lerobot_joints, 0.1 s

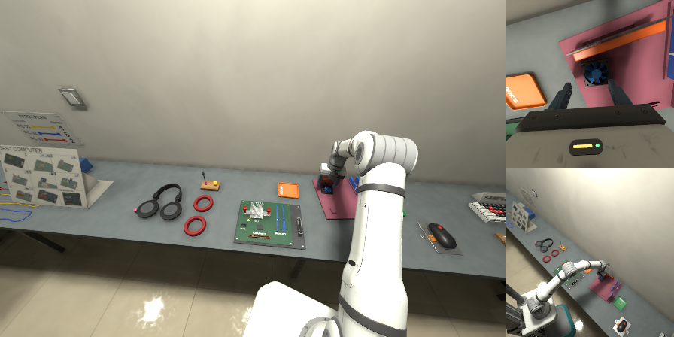R joints -6 51 78 0 52 -5, 703 71 68, -1 0 -100, 20 -98 0, 69. Torso joints 518. Head 24 43. Camera 0 183 735, 67 30 -68, 41 -91 0
{"j1.pos": -6.3, "j2.pos": 50.8, "j3.pos": 77.5, "j4.pos": 0.2, "j5.pos": 52.0, "j6.pos": -5.3, "grip.pos": 63, "t1.pos": 517.9, "pan.pos": 24.1, "tilt.pos": 42.9}

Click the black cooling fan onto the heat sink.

{"j1.pos": -5.1, "j2.pos": 53.1, "j3.pos": 74.8, "j4.pos": 0.2, "j5.pos": 52.6, "j6.pos": -10.0, "grip.pos": 63, "t1.pos": 517.9, "pan.pos": 24.1, "tilt.pos": 42.8}
